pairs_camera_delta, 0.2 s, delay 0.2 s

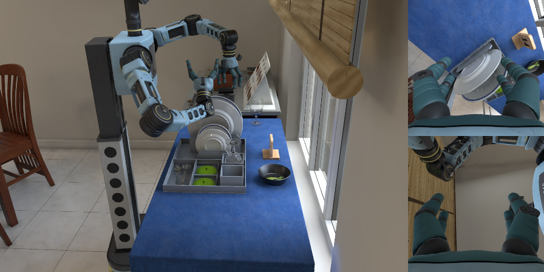R -5 -313 1573, -2 -94 35, -100 4 3, 110, tips 19 -63 131, 19 63 131, -19 63 131, -19 -63 131. L 124 -258 1769, 4 91 42, 70 27 -66, 84, tips 19 50 131, 19 -50 132, -19 -50 131, -19 49 131. Base. Camera 1591, -4 -91 -42

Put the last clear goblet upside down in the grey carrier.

R: position x=+1 y=+1 z=-2 grip=-1 thumb thumb_x=+0 thumb_y=+0 thumb_z=+0 index index_x=+0 index_y=+0 index_z=+0 middle middle_x=+0 middle_y=+0 middle_z=+0 ring ring_x=+0 ring_y=+0 ring_z=+0 | L: position x=+0 y=+1 z=-2 rotation rx=+0.1 ry=+0.0 rz=+0.0 grip=-1 thumb thumb_x=+0 thumb_y=+0 thumb_z=+0 middle middle_x=+0 middle_y=+0 middle_z=+0 ring ring_x=+0 ring_y=+0 ring_z=+0 | base forward=+0 left=+25 turn_left=+3.1
